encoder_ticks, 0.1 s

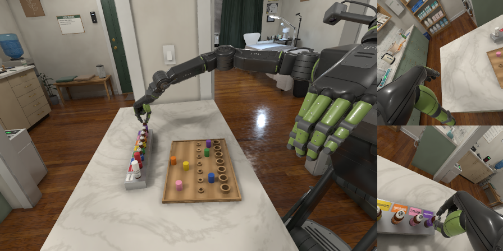R joints 100 54 -120 52 -100 46 -132, 623 -571 101, 3 -2 -100, 78 -63 4, 3, tips 15 34 124, 16 59 125, 7 44 66, -10 41 59, -21 41 53. L joints 113 41 -77 113 82 -98 71, 448 128 335, 0 0 -100, -100 0 0, 96, tips 15 12 123, 21 -106 124, 4 -106 125, -13 -107 122, -28 -104 102. Torso joints 451. Base. Camera 746 290 511, -33 -81 -48, -91 41 -6
3189,2662,680,2643,908,2572,547,3,15,34,124,16,59,125,7,44,66,-10,41,59,-21,41,53,3339,2514,1170,3337,2982,938,2852,96,15,12,123,21,-106,124,4,-106,125,-13,-107,122,-28,-104,102,451,0,0,2048

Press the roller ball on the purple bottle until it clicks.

3179,2660,679,2642,905,2563,553,0,15,39,123,17,53,124,7,44,65,-10,41,58,-21,40,52,3339,2514,1170,3337,2982,938,2852,96,15,12,123,21,-106,124,4,-106,125,-13,-107,122,-28,-104,102,451,0,0,2048
